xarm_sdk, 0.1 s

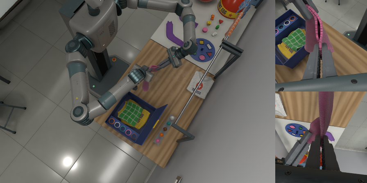R 502 -64 422, 1 62 -78, -100 1 0, 5. L 536 -3 373, -46 -55 -70, -77 64 0, 5. Base. Camera 709 -545 1586, -15 26 -95, 84 55 1
right.set_servo_cartesian([501.5, -64.1, 421.6, -179.9, 38.3, -90.3])
right.set_gripper_position(33)
left.set_servo_cartesian([536.0, -2.6, 372.8, -179.7, -45.7, -130.3])
left.set_gripper_position(33)
base.move(0.0, 0.0, 0.0)

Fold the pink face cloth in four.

right.set_servo_cartesian([501.3, -63.6, 421.8, -180.1, 38.2, -90.5])
right.set_gripper_position(0)
left.set_servo_cartesian([530.2, 2.5, 372.8, -179.7, -46.5, -121.7])
left.set_gripper_position(0)
base.move(0.1, 0.2, 0.0)
